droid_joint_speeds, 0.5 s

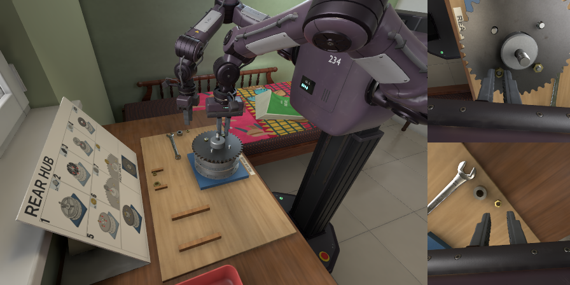R joints 121 54 -132 108 -69 12 -6, 459 -292 73, 0 0 -100, -55 -83 0, 24. L joints 122 -4 -111 97 -62 29 90, 391 -88 133, -1 0 -100, 98 -21 -1, 12. Torso joints 665. Base. Camera 633 459 552, -28 -74 -61, -94 34 2

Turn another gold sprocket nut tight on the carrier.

[-0.01, 0.00, 0.00, -0.01, 0.00, 0.00, 0.00, 0.78, 0.29, -0.09, -0.26, 0.11, 0.45, 0.16, -1.86, 0.95, 0.001, 0.000, 0.000, 0.000]
